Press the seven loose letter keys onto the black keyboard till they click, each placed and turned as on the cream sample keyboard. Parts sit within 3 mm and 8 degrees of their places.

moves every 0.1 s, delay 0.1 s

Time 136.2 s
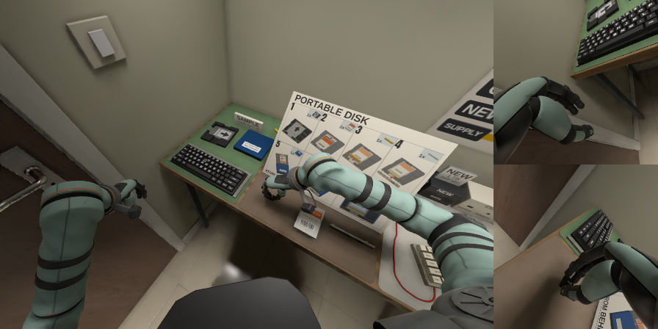C551 R523624317500600500411500545011t512527605i521550605m506551606e609591279 L428618305500600500516500401026t512480604i520442605m506441605e412620228 E491543

R462484525500501500500
R456492529
R454496530500501500500t502507498i499496499m499495498
R454497530501502501500
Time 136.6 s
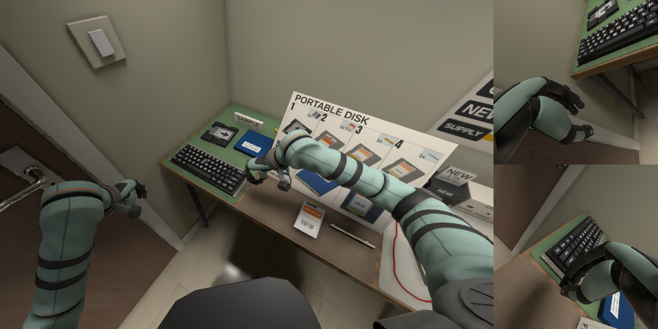C551 R509618327501600500411501546011t512527605i521550605m506551606e596591291 L428618305500600500516500401026t512480604i520442605m506441605e412620228 E491543

R455498530501502501500
R456499529
R458499528501501500500
R460499526502502501500
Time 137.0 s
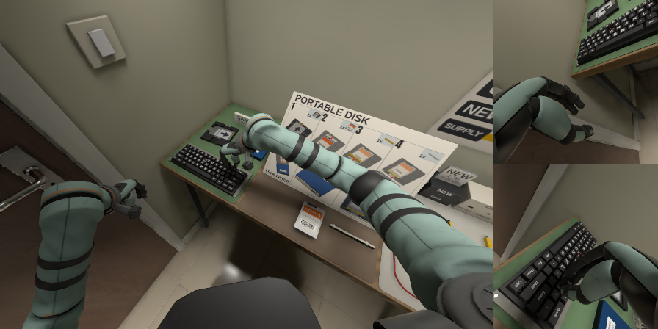C551 R486618342501600499412501548011t513526605i521550605m505550606e569588303 L428618305500600500516500401026t512480604i520442605m506441605e412620228 E491543

R464500524
R468501522
R473503519501501500500
R478506515
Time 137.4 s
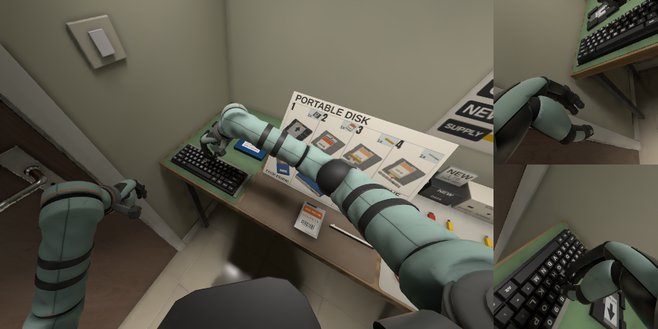C551 R470619353500600499413501549011t513526605i521550605m505550606e551583305 L428618305500600500516500401026t512480604i520442605m506441605e412620228 E491543

R484510510501501501500
R491512507
R497512503
R500509500t499508498i499496499m500497498
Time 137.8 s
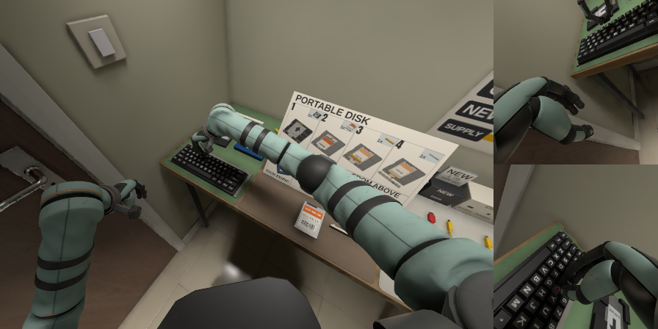C551 R464623358500600499413501550011t513526605i521550605m505550606e544582304 L428618305500600500516500401026t512480604i520442605m506441605e413620228 E491543

R502504500501501500500
R501500499
hold
hold
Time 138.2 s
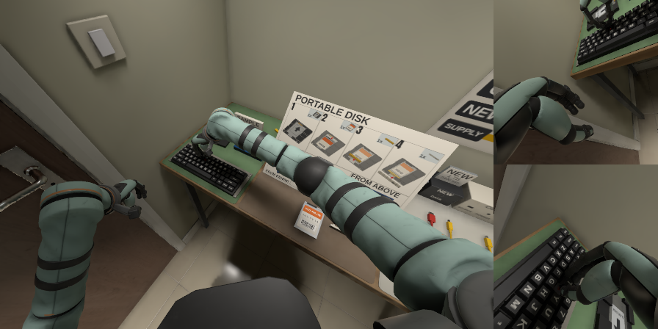C551 R464626358500600500414500551011t512526605i520550606m505550605e543583304 L428618305500600500516500401026t512480604i520442605m506441605e412620228 E491543

hold
hold
R502498499
R503498499
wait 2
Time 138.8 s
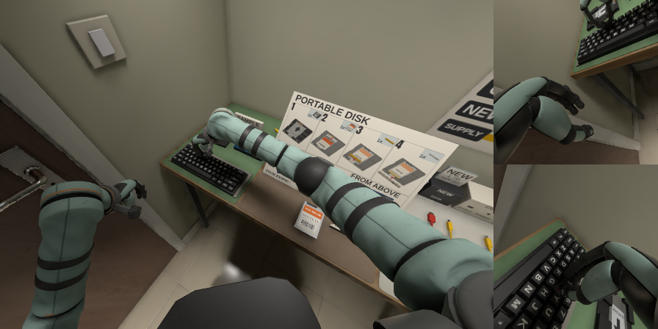C551 R464626358500600500414500551011t512526605i520550606m505550605e543583304 L428618305500600500516500401026t512480604i520442605m506441605e412620228 E491543

hold
R501500499t502507499
R500501500500501500500
R500503501500502500500
R501504500500502500500
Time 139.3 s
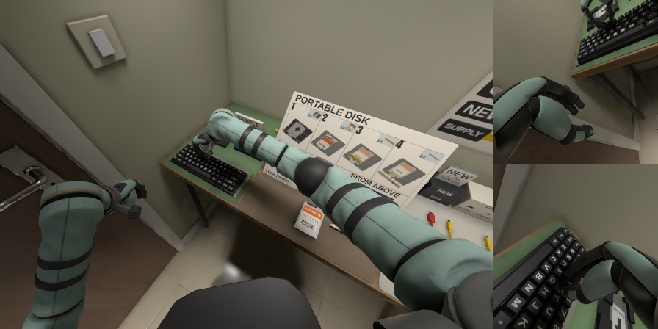C551 R464626358500600500414500551011t513526605i520550606m505550605e543583303 L428618305500600500516500401026t512480604i520442605m506441605e412620228 E491543

R501504499
R501502499501501500500t500506498i499497499m500497499
Rt500502500i500499500m500499500
Rt500499500i500501500m500501500
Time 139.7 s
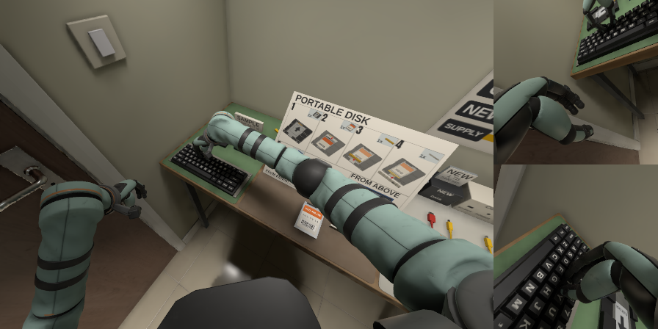C551 R464629358500600500415500553011t513526605i520550606m506550605e543584303 L428618305500600500516500401026t512480604i520442605m506441605e412620228 E491543

Rt500499500i500501500m500501500
Rt500498500i500502500m500502500
Rt500497500i500503500m500503500
hold
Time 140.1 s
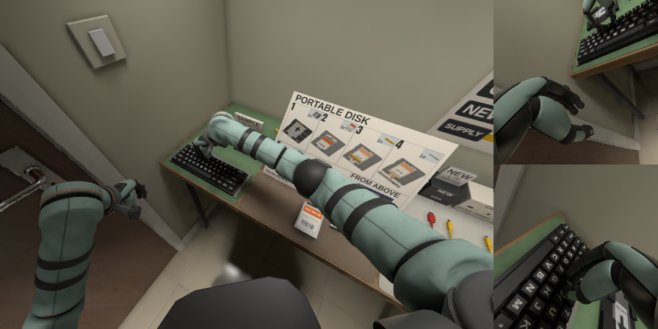C551 R464629359500600500415500553015t513525605i520552606m506552605e543584303 L428618305500600500516500401026t512480604i520442605m506441605e412620228 E491543

Rt500497500m500501500
hold
Rt500499500
hold
Rt500501500
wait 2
R502497499
R503496500t500507499i500496500m500497500
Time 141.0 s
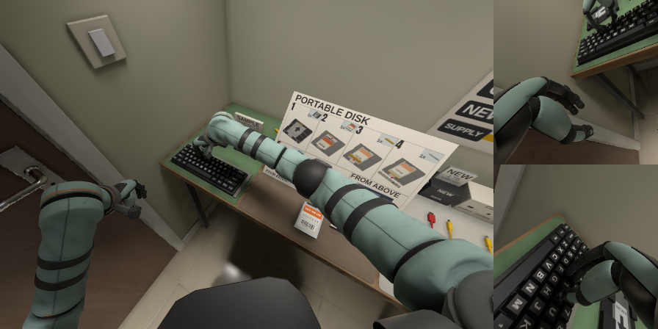C551 R464628359501600500415500553019t513522605i520554606m506554605e543584303 L428618305500600500516500401026t512480604i520442605m506441605e412620228 E491543

R503497500t500509499i500493500m500495500
R502498499500500501500m500495500
Rt500506500i500493500m500495500
R501498499t500505500i500493499m500495500
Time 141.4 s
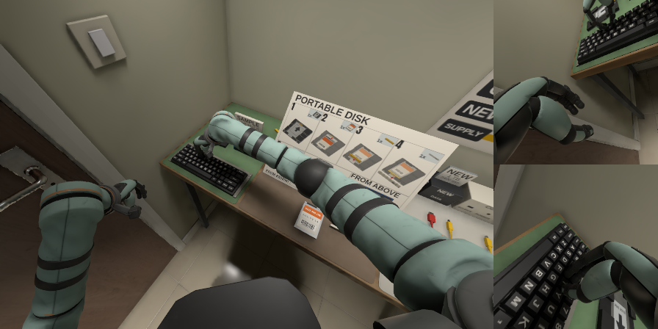C551 R465628359500600500415500553006t513530605i520548606m506549605e543584303 L428618305500600500516500401026t512480604i520442605m506441605e412620228 E491543

Rt500505500m500494500
Rt500502499i499497499m500499499
R501500499t500505498i499496499m499497498
R501501499t501510497i498495499m499496498
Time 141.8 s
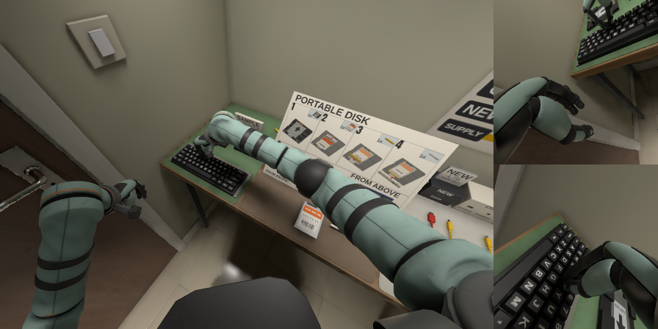C551 R465628359500600500415500553000t513534605i520543605m506544605e543584303 L428618305500600500516500401026t512480604i520442605m506441605e412620228 E491543

R501502499500502500500t501512496i498493498m499495498
R501502499500504500500t501506498i499496498m500498499
R501503499
R501504499
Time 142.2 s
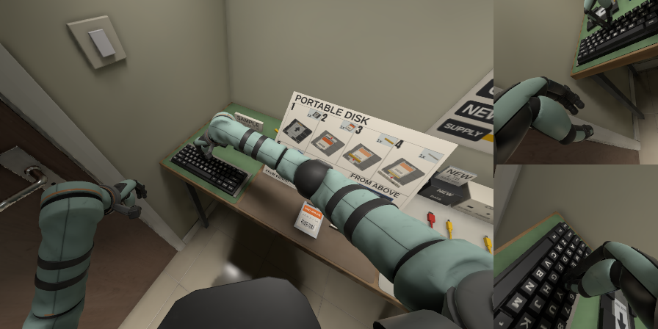C551 R464629359500600500417499556000t512536604i520540605m505542604e543584303 L428618305500600500516500401026t512480604i520442605m506441605e412620228 E491543

hold
Rt502507498
Rt502508497m500498499
Rt502509497m500497499
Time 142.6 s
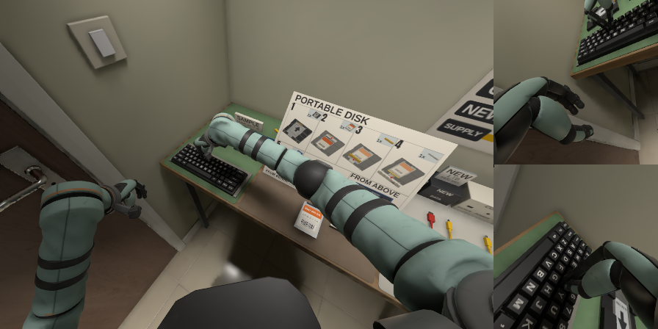C551 R464629359500600500417499556000t512535604i519539604m505542604e543585303 L428618305500600500516500401026t512480604i520442605m506441605e412620228 E491543

Rt502511496i499498499
R501504500
Rt502512496i499497499m500496499
hold
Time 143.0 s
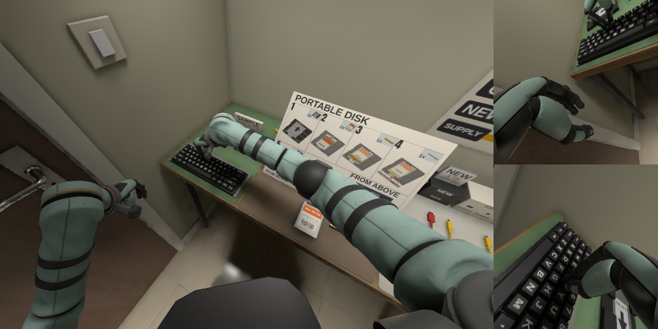C551 R464629359500600500417499556000t511535604i519539604m505542604e543585303 L428618305500600500516500401026t512480604i520442605m506441605e412620229 E491543

Rt502507498i500499500m500499500
R502505499
Rm499499499
Ri499498499
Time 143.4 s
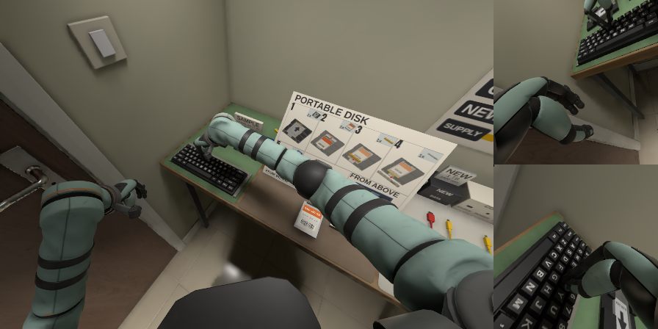C551 R464629359499600500417499556000t512535604i520539605m506542605e543585303 L428618305500600500516500401026t512480604i520442605m506441605e412620229 E491543

Rt502509497
R501503499m500498499
R501497499t502504498i500503500m500503500
R502488498t501493500i501512502m501511501
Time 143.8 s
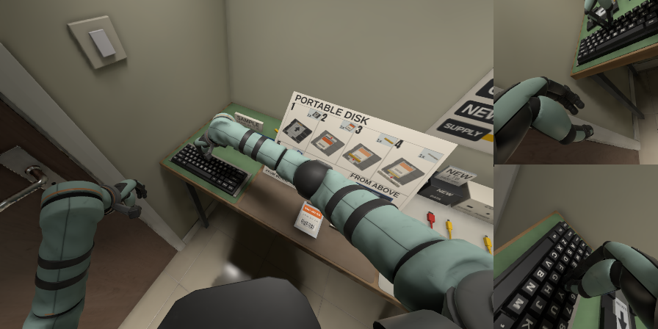C551 R464629359500600500417500556000t512535604i519539604m505542604e543585303 L428618305500600500516500401026t512480604i520442605m506441605e412620229 E491543

R502475494t501486500i501514501m500515501
R503466489t501486501i502516501m500513501
R503466485i500513499
R503470485t500496500i500508499
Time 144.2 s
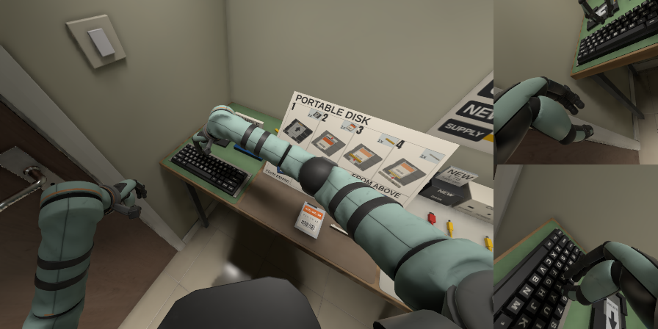C551 R465620356500600501417499556016t513524604i520551606m505556605e547583304 L428618305500600500516500401026t512480604i520442605m506441605e413620228 E491543

R503479488
R502487492
hold
R501497498
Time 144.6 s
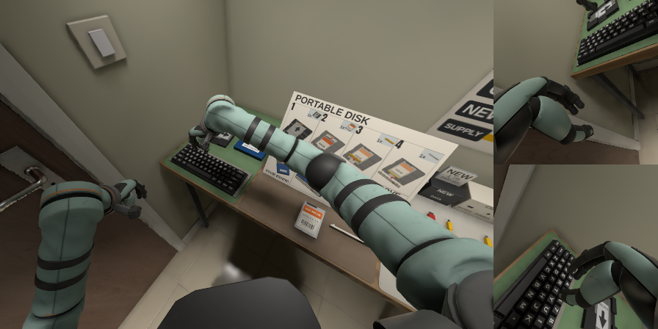C551 R466611352500600501417499556025t513521604i520559605m505558605e550581306 L428618305500600500516500401026t512480604i520442605m506441605e412620228 E491543

hold
hold
hold
hold
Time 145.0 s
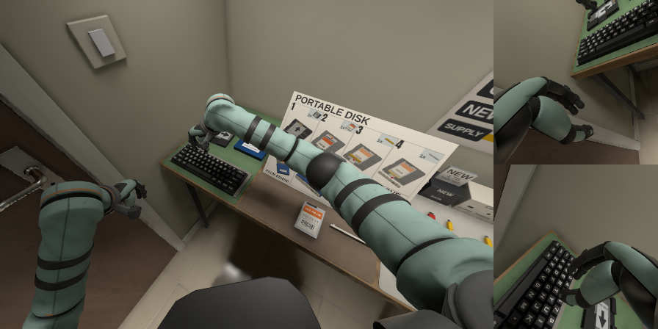C551 R466611351500600500417500556025t513521604i520559605m505558605e550581306 L428618305500600500516500401026t512480604i520442605m506441605e412620228 E491543

hold
hold
hold
hold
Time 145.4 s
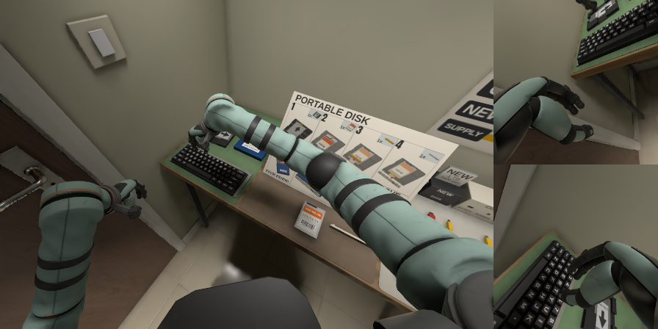C551 R466611351500600500417500556025t513521604i520559605m505558605e550581306 L428618305500600500516500401026t512480604i520442605m506441605e412620228 E491543

done
